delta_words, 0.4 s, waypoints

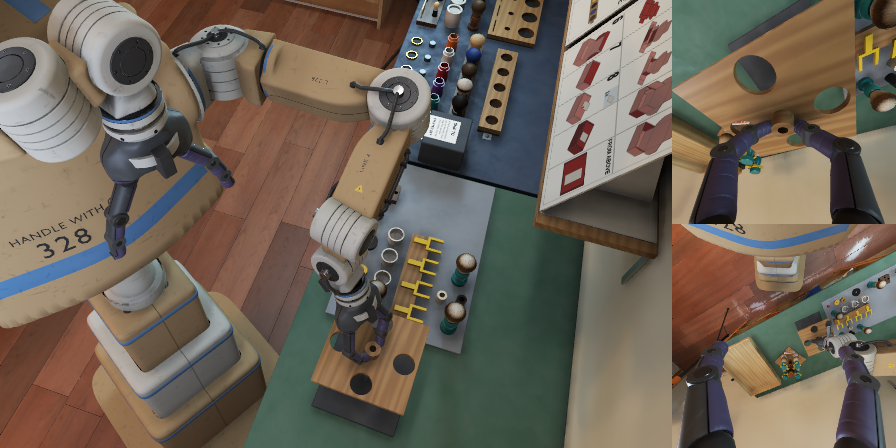R -173 547 368, 2 100 -2, 75 0 66, 126, tips 0 -74 146, 0 74 147. L 88 961 362, 27 93 -26, 68 0 73, 20, tips 0 17 145, 0 -19 146. Base. Camera 1151, 2 84 54, 100 -2 0

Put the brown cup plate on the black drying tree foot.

R right 0 L down 95 tipaway 0 close 15t500487495i500521491 B500500500
